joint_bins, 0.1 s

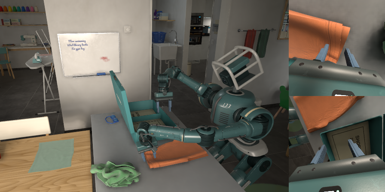R joints 125 46 -105 105 -59 86 -32, 421 -162 974, 1 17 -98, 100 -2 1, 70. L joints 88 5 -87 37 99 -95 -57, 588 72 808, -19 -13 -97, 98 0 -19, 52. Torso joints 246. Base. Camera 861 990 1550, -24 -90 -36, -97 26 0

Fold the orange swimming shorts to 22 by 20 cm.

128 128 128 128 128 128 128 162 128 128 128 128 128 128 128 120 128 128 128 128
